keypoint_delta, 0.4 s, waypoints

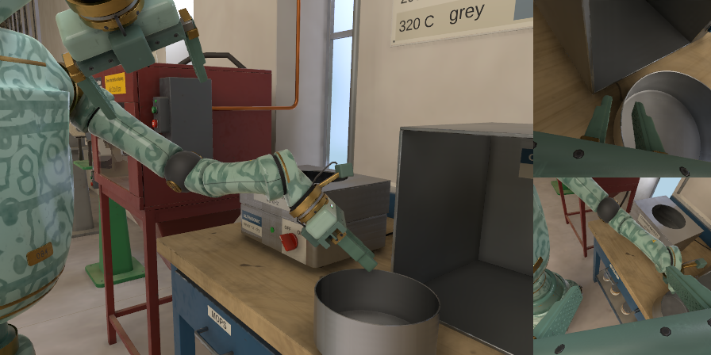R -139 -17 503, 8 61 79, 90 -38 20, 110. L 172 260 644, 73 67 -11, -14 -1 -99, 28. Camera 358, 0 18 98, 100 0 0

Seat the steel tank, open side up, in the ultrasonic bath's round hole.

R500500500 L502514499501498500501499500
